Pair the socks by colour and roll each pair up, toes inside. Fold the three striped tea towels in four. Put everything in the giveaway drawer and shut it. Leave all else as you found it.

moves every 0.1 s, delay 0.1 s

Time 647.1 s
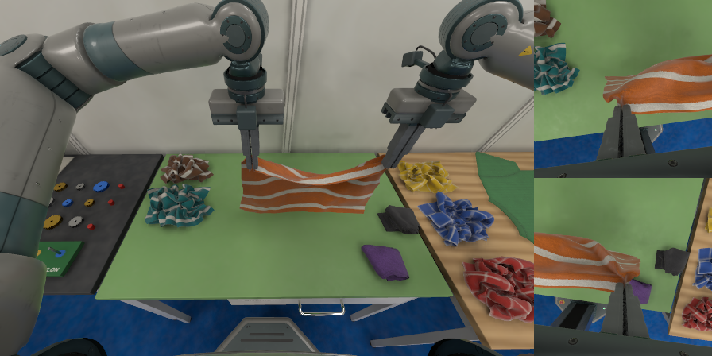C548 R576583339500600499600500502002e648538302 L494583338500600500600500502003e411532337 E500548

R498498498
hold
hold
hold
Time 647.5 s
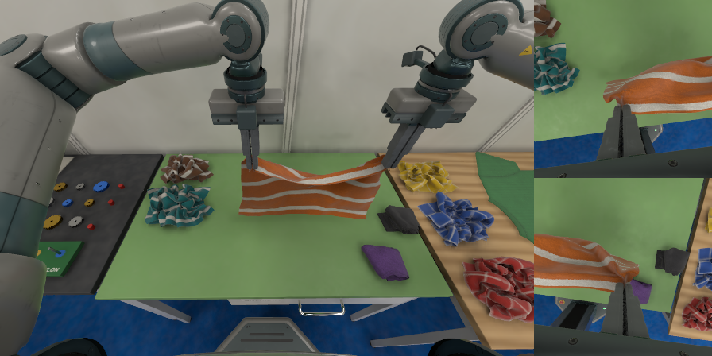C548 R575583339500600499600500502002e648538302 L494583338500600500600500501003e411531337 E500548

hold
hold
hold
hold
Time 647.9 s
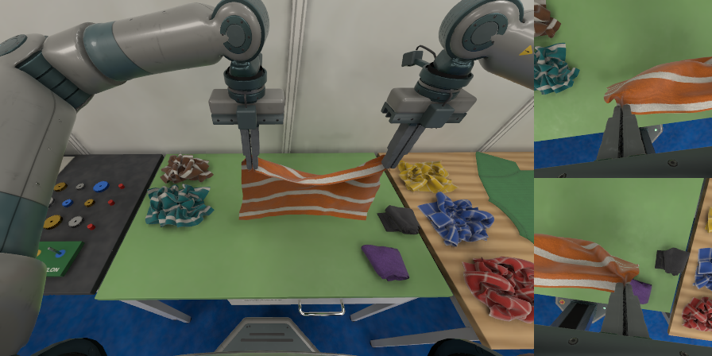C548 R575583339500600499600500502002e648538302 L494583338500600500600500502003e411531337 E500548

hold
hold
hold
hold
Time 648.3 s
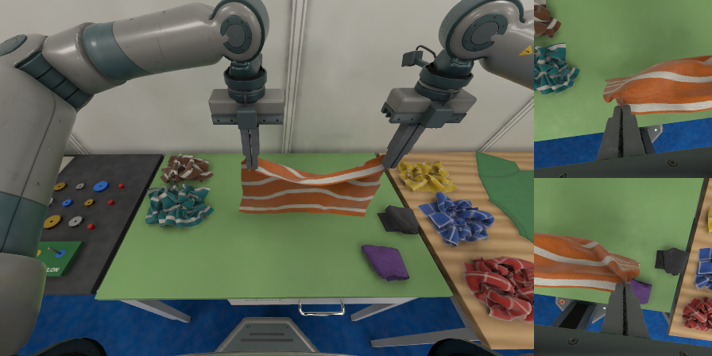C548 R575583339500600499600500502002e648538302 L494583338500600500600500502003e411532337 E500548

hold
hold
hold
hold
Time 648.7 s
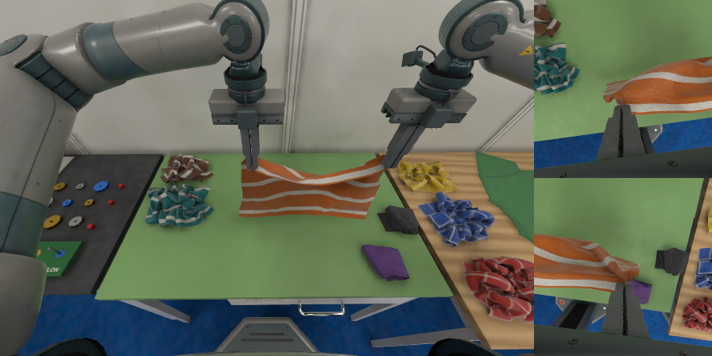C548 R575583339500600499600500502002e648538302 L494583338500600500600500502003e411532337 E500548

hold
hold
hold
hold
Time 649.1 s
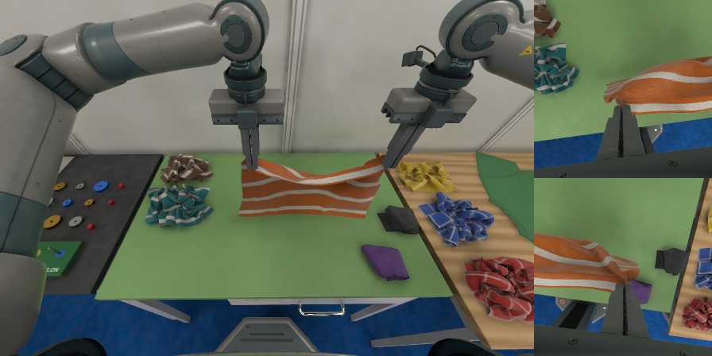C548 R575583339500600499600500502002e648538302 L494583338500600500600500502003e411532337 E500548

hold
hold
hold
hold
R497502490 L493502490
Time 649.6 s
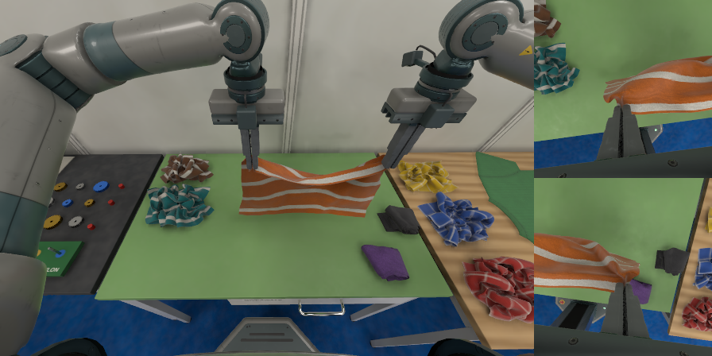C548 R575583339500600499600500502002e648538302 L494583338500600500600500502003e411532337 E500548

R495505482 L487505482
R494507475 L483507475
R493508473501500500500 L482509473
R494509475 L484510475
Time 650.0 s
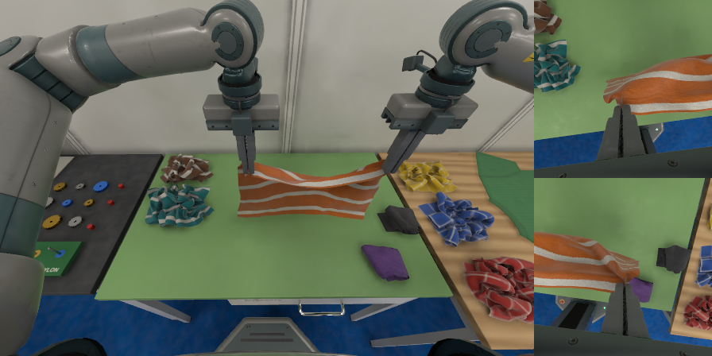C548 R574584334500600500600500502002e649539300 L490584333500600500600500502003e406532336 E500548

R495511478 L487511477
R496512481 L490512480
R497512483 L492513482
R498513484 L495514484
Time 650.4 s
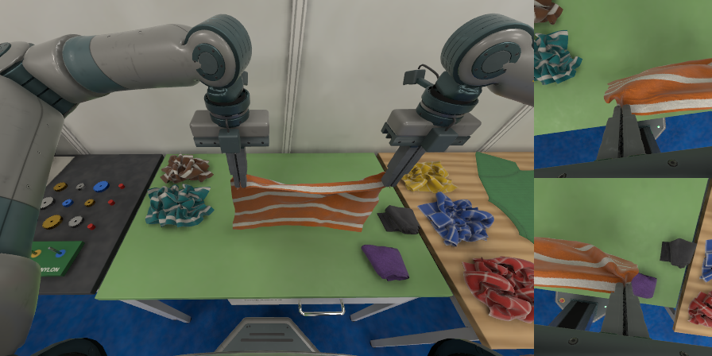C548 R573588328500600501600500502002e650540299 L487588327500600500600500502003e404534336 E500548

R498514486 L497515486
R499516487 L498516488
R499517489e503506496 L499517489
R499517491 L499517491
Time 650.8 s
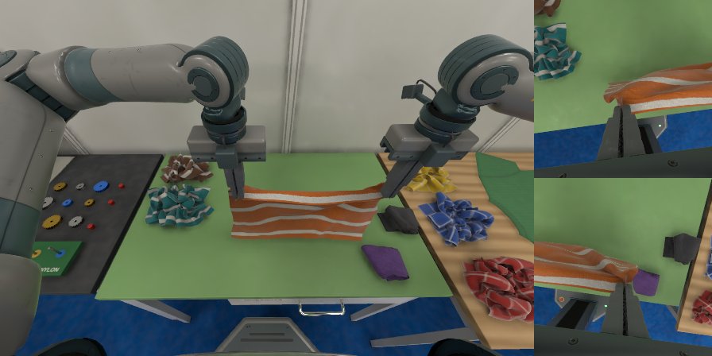C548 R573592324500600500600500502002e652542298 L486592322500600500600500502003e403537336 E500548

R499517494 L499518494
R499517498 L499518498
R499517504 L499518504
R499517511 L499517510
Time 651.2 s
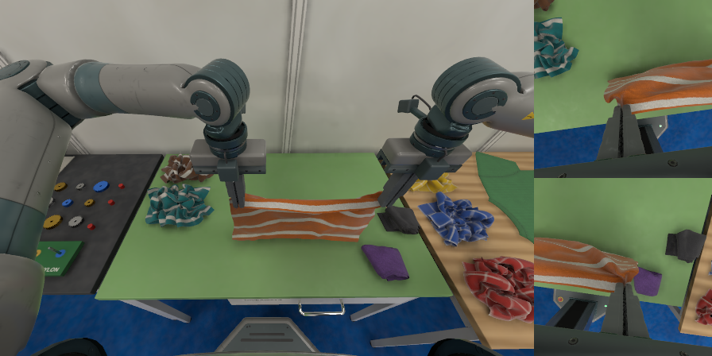C548 R573599322500600500600500502002e653545297 L486599321500600500600500502003e403542337 E500548

R499517516 L499516516
R498517519 L498517519
R499517521 L498517522
R499518521501501499500 L498518521
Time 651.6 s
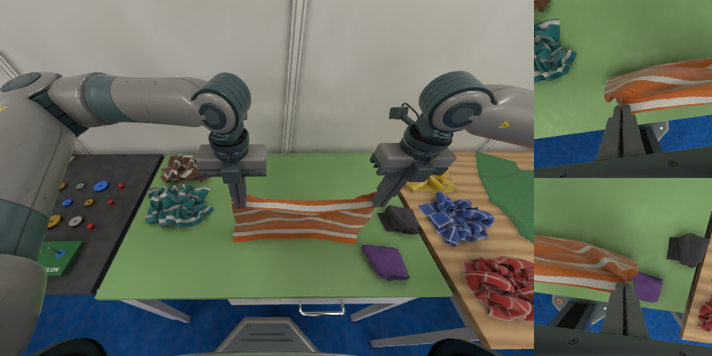C548 R573604326500600500600500502002e652548298 L486604325500600500600500502003e403545336 E500548

R499518521 L499519521
R499520521 L499520521
R499520522 L499521522
R499521523 L499521523
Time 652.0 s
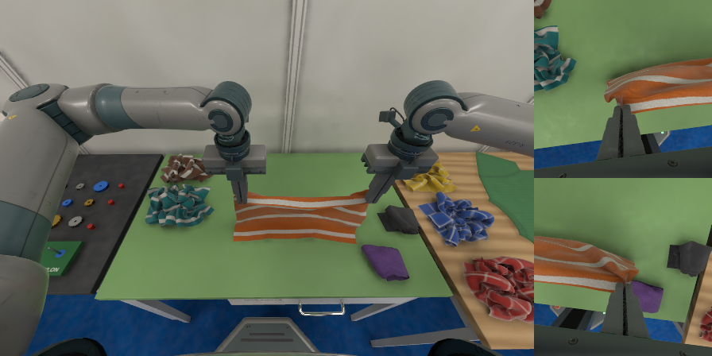C548 R573611334500600500600500501002e650552301 L486611333500600499600500502003e401551336 E500548

R499521524e492509510 L498522524
R499522523e493509509 L498522524
R499522523e493509509 L499522523
R499522523 L499521523
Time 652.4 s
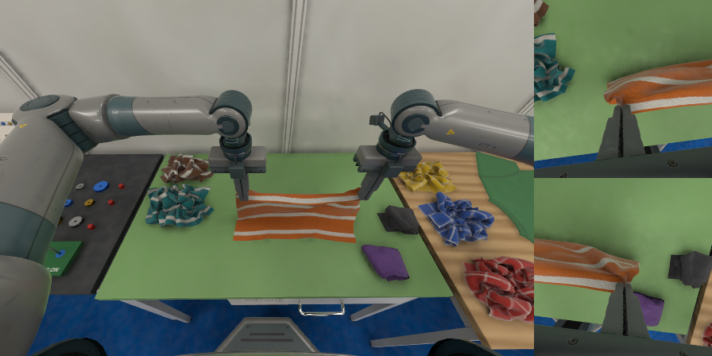C548 R573618342500600500600500501002e648555304 L486618341500600499600500502003e401556336 E500548

R499521522 L499522522
R499521522 L499521522
R499520521 L499520521
R499520521 L499520520
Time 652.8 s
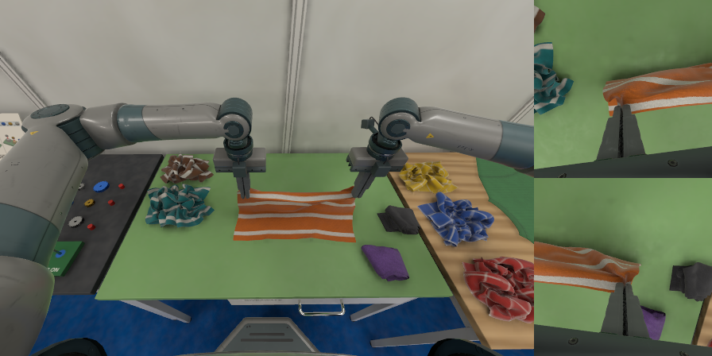C548 R573625348500600500600500501002e646558306 L485625347500600499600500502003e401559335 E500548

R499519520 L499520520
R499519520 L499520520
R499519519 L499520519
R499519519 L499519519
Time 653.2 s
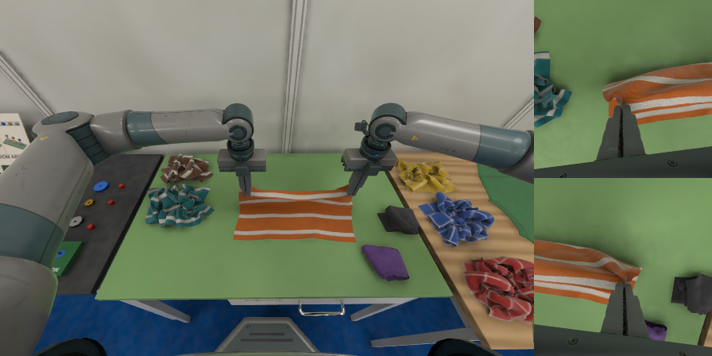C548 R572632356500600500600500501002e642562309 L485632355500600499600500502003e403564335 E500548

R499519519 L499519519
R499519519 L499519519
R499518517 L499518517
R499513512 L499512512
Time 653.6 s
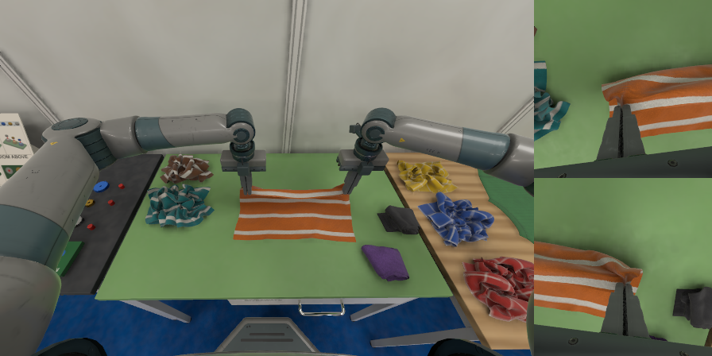C548 R572639362500600500600500501002e639565311 L485639361500600499600500502003e405567336 E500548

L499506507
hold
hold
hold
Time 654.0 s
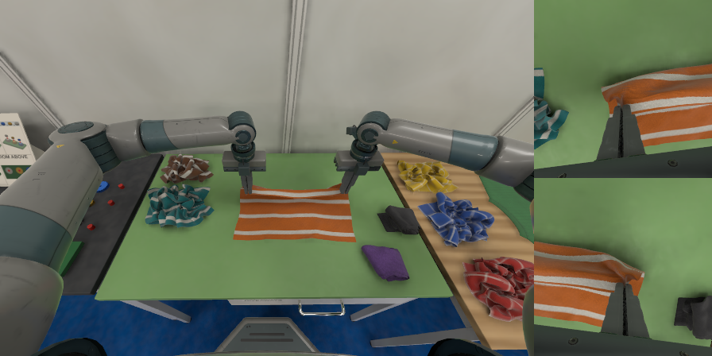C548 R572641365500600501600500501002e639566312 L485641364500600500600500502003e405568335 E500548

hold
hold
L499500498
R499500494 L499501494e499498500
R499501489 L499502489
